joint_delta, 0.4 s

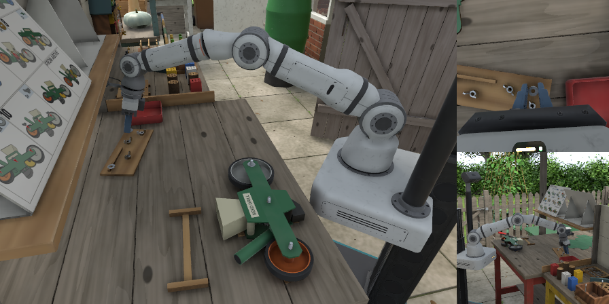R joints -17 62 46 8 58 -29, 807 255 40, 20 18 -96, 67 -74 0, 21. Torso joints 453. Base. Camera 51 865 568, 41 -71 -57, -87 -50 0

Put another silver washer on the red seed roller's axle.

R485380712505408501491 B500500500
